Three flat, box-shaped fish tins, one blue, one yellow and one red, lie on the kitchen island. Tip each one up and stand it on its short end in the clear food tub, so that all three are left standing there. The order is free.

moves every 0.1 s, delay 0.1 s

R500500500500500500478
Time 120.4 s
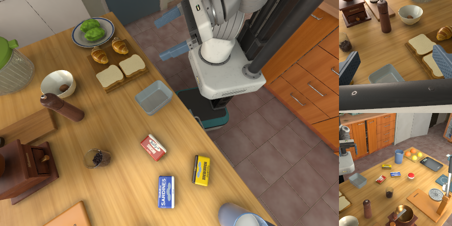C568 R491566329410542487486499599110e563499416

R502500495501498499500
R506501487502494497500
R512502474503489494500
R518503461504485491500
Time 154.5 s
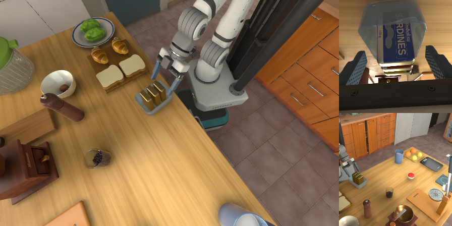C568 R489613324454579459566500425093e580540409

R502451502
R501457501
R500469500
R499484499
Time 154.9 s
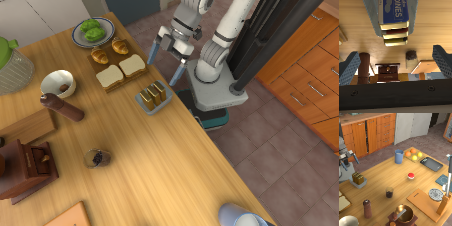C568 R490596324454579459566500425110e584541412

hold
R500499500
hold
hold
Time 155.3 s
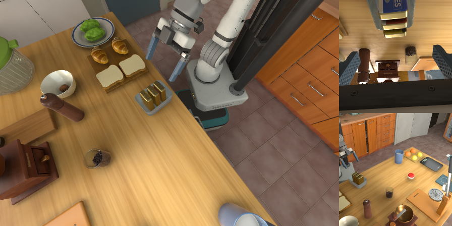C568 R490590324454579459566500425110e584541412

hold
hold
hold
hold
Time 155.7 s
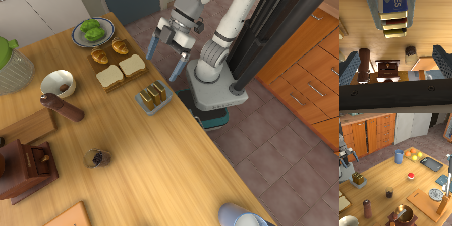C568 R490590324454579459566500425110e584541412

hold
hold
hold
hold
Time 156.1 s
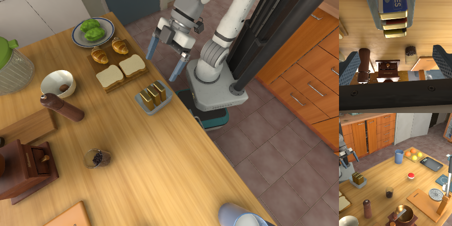C568 R490590324454579459566500425110e584541412

done
